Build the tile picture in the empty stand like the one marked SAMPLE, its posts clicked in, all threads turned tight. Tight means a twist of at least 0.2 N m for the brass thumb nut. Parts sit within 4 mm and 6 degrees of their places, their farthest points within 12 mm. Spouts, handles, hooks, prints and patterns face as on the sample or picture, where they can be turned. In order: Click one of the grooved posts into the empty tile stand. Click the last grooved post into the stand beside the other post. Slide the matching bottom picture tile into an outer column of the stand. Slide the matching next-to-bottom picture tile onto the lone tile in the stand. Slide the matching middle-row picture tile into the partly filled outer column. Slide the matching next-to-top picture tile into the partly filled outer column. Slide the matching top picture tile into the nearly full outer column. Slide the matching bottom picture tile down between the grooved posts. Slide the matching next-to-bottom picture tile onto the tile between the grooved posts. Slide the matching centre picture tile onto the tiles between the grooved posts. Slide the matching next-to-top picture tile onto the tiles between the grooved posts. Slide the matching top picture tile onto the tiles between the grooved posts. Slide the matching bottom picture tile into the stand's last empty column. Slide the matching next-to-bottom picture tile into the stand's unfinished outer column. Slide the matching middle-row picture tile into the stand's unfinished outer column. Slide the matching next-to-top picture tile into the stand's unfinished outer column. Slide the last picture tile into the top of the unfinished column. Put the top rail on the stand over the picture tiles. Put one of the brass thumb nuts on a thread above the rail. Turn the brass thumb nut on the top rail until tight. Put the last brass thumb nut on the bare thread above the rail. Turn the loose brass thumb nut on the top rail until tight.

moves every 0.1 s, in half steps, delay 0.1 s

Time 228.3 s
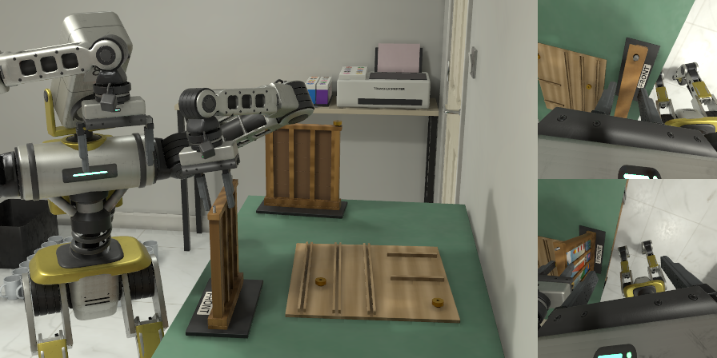C517 R431601587500600500406500465110e360560589 L478629605516599498402517512038e516585659

L498488500
L496466500
L509456511500500500495
L536460530e507502540
L563484544
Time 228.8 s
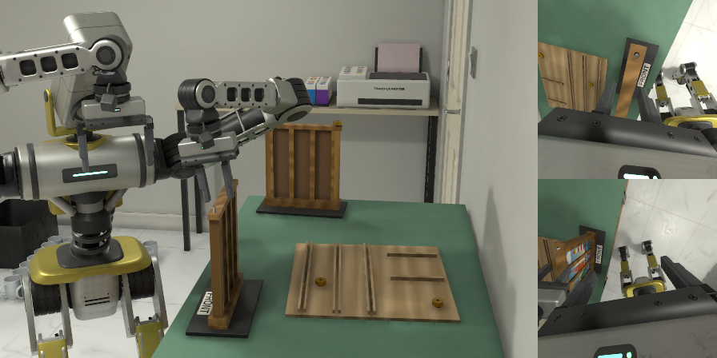C517 R431601587500600500406500465110e360560589 L478624605516599498402517512038e516584660

L575520549
L575550545502506500500
L567566540504516500500
L556566537504524502500
L548560533502530504500
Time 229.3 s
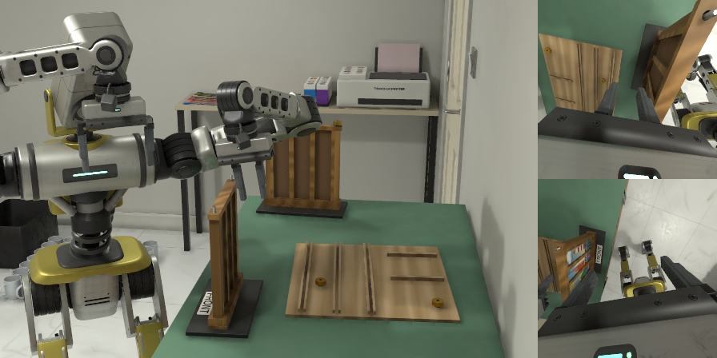C517 R431601587500600500406500465110e360560589 L497629617516599498403516517033e522599678

L546556529502534504500
L544554527504536504500
L544554527504538504500
L544554529504538504500
L544554529504536506500
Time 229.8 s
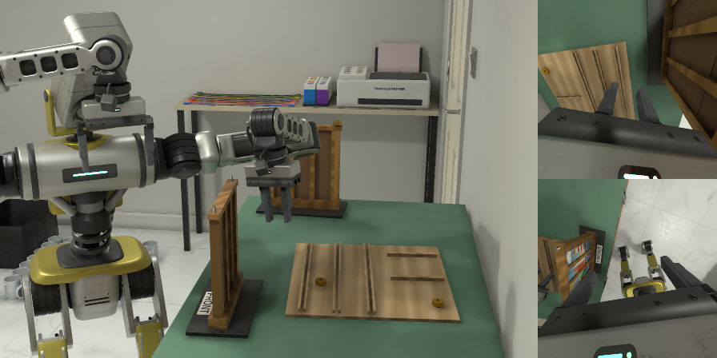C517 R431601587500600500406500465110e360560589 L509645626510599496413511547033e522616692

L546554529504536506500
L546554527504536504500e482544537
L544554529504536504500e482540531
L544552527502536504500e482522531
L544554529502536504500
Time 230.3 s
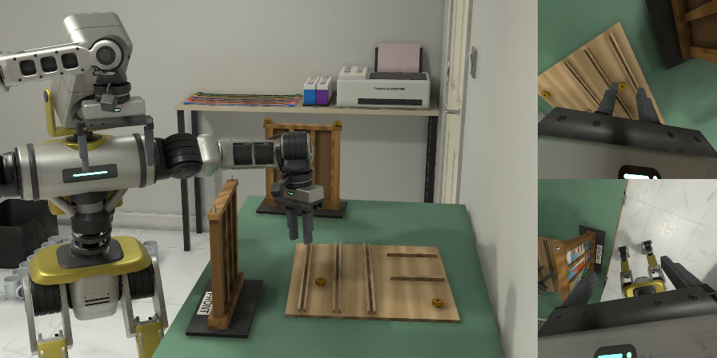C517 R431601587500600500406500465110e360560589 L522660634504600498433505574033e518628703

L542554529504536504500
L540556526504532504500
L529554518502524502500
L513548509
L502534502500504500500
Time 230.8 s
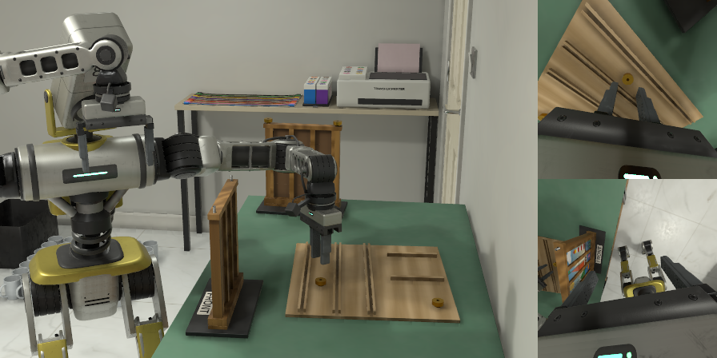C517 R431601587500600500406500465110e360561589 L532675641500600500457500591033e514630710

hold
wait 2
L500500500
hold
hold
L498520500e498508500
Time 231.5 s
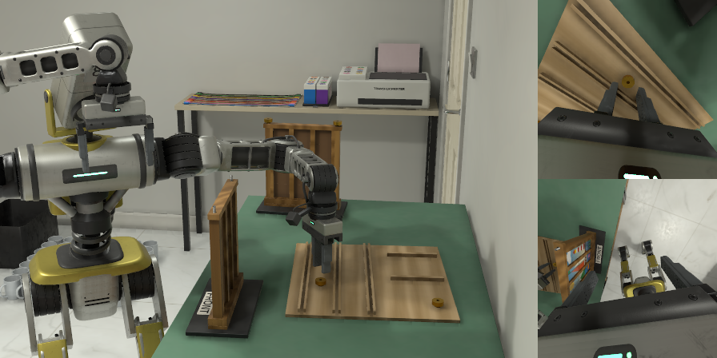C517 R431601587500600500406500465110e360561589 L533680641500600500459500591033e514630710

L496540500500498500500e498510498
L498546500500498500500
L500540500
L500522500
hold
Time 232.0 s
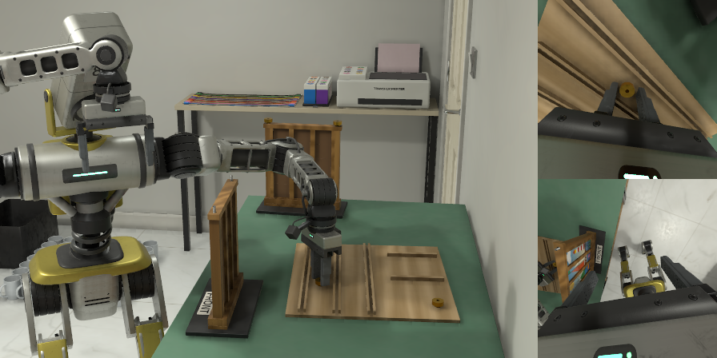C517 R431601587500600500406500465110e360560589 L532688641500600500458500591033e513631711

L500500500
L500500500500500500467
hold
hold
hold
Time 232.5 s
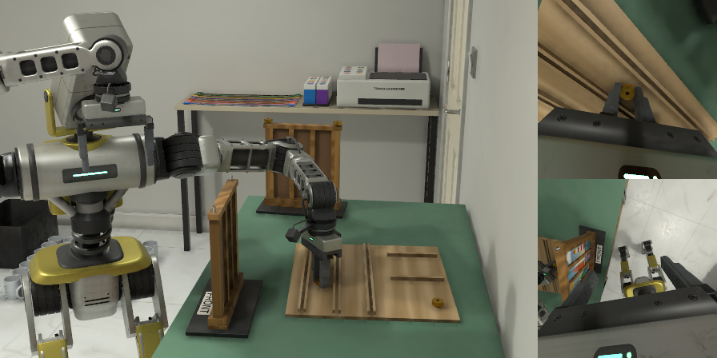C517 R431601587500600500406500465110e360560589 L532689641500600500458500591024e513631711

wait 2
L500476500
L498450498
L494426494500498500500
L487410487500496500500e511494483
L468410472500492500500e520486467
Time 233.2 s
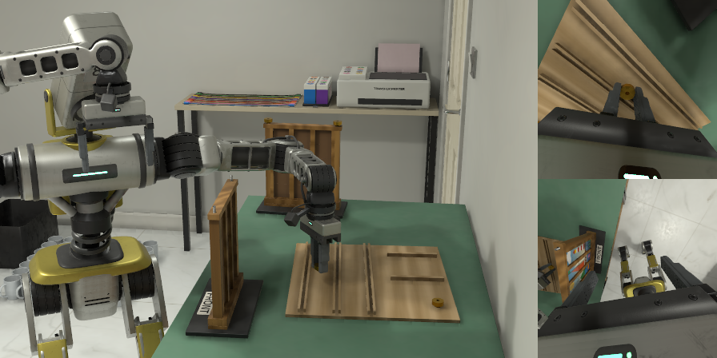C517 R431601587500600500406500465110e360560589 L531677640500600500457500590024e514630710

L449418455500486500500
L441422448500482502500
L438424446500482502500
L439424448500482500500
L438424446500482500500
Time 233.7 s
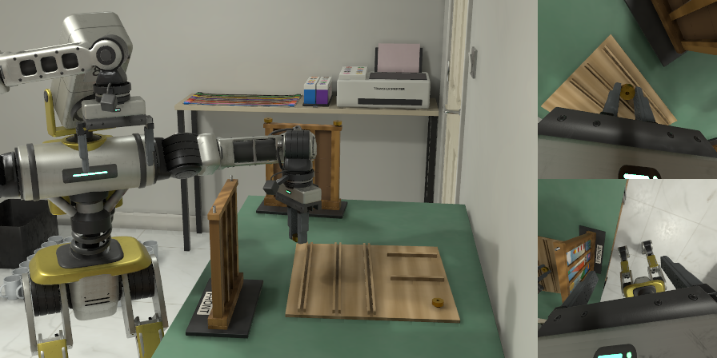C517 R431601587500600500406500465110e360560589 L519657629500600500447500585024e521622698

L438424446500482502500
L438424446500482502500
L439424448500482500500e500428430
L438426446500482500500e490420433
L436430444500482500500e483426429
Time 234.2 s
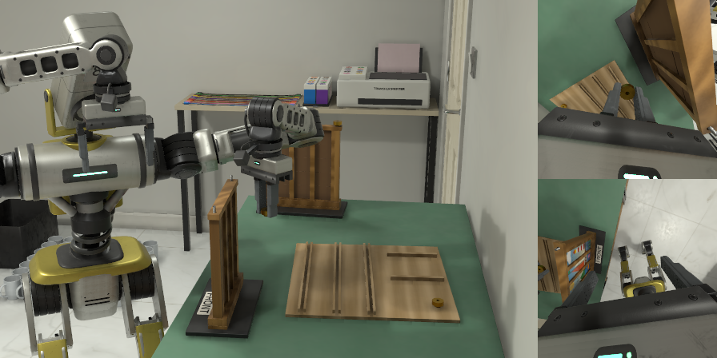C517 R431601587500600500406500465110e360560589 L500634613500600500432500573024e524604679

L434436442500482500500e477434427
L432452440498484500500e471440428
L434468440498484500500e468450434
L445484451500488500500e473464446
L462496466500492502500
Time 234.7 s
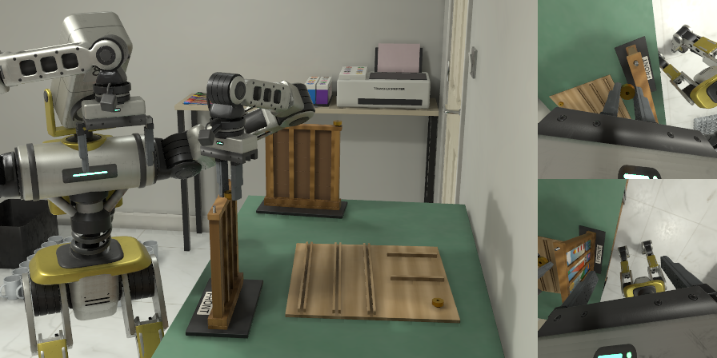C517 R431601587500600500406500465110e360560589 L482620597500600500421500562024e517586659

L481500483
hold
L500500500
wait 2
L496502492500500498500
L489504485
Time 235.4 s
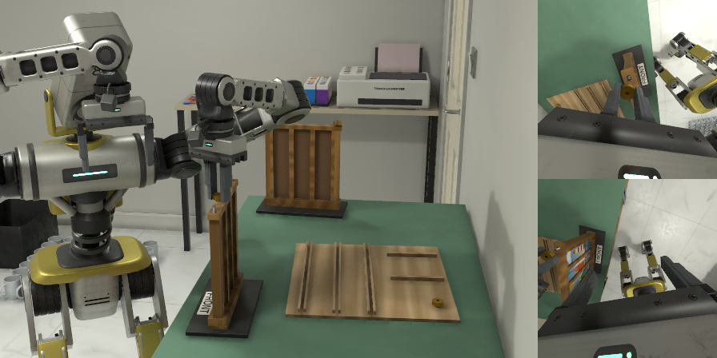C517 R431601587500600500406500465110e360560589 L478620594500600500420500560024e514584654

L487506485500500498500
L491506489
L496508494
L500510498
hold
